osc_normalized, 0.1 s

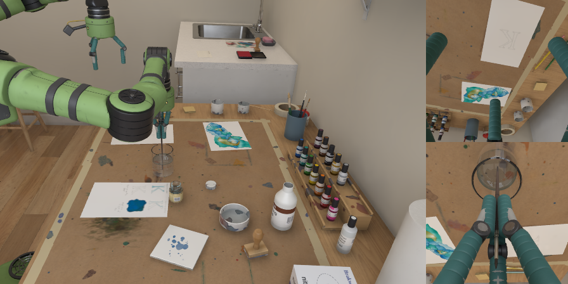R 446 -294 139, 0 -1 -100, -97 26 0, 3. L 441 -30 293, 0 0 -100, 0 100 0, 102. Camera -114 -975 622, 66 56 -50, 67 -74 4

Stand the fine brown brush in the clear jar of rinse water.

[-0.001, 0.005, -0.017, 0.000, 0.000, 0.000, 1.00, 0.000, 0.000, 0.000, 0.000, 0.000, 0.000, -1.00]
